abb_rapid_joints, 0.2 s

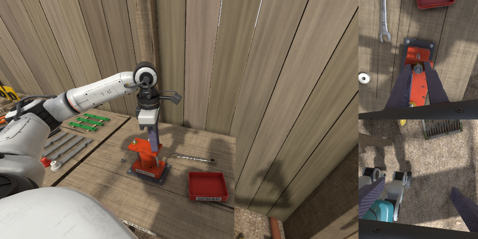R joints 129 62 -84 118 -52 115 -114, 300 -270 361, 0 0 -100, 0 -100 0, 128. L joints 58 74 -44 115 -92 107 167, 383 373 167, 0 -1 -100, -77 -63 0, 24. Torso joints 375. Base. Camera 138 56 543, 64 53 -56, 64 -77 0
T_ROB_R: MoveAbsJ [128.5,62.3,-83.7,118.2,-52.2,114.9,-114.3], vmax, fine, tool0;
T_ROB_R: g_MoveTo 128.0;
T_ROB_L: MoveAbsJ [57.7,73.6,-44.0,115.1,-91.6,106.7,166.9], vmax, fine, tool0;
T_ROB_L: g_MoveTo 24.1;
Set_torso [375.5];
Set_base [0.0,0.0,0.0];

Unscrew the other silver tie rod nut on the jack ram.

T_ROB_L: MoveAbsJ [57.8,73.4,-44.0,115.0,-91.7,106.7,168.0], vmax, fine, tool0;
T_ROB_L: g_MoveTo 26.0;
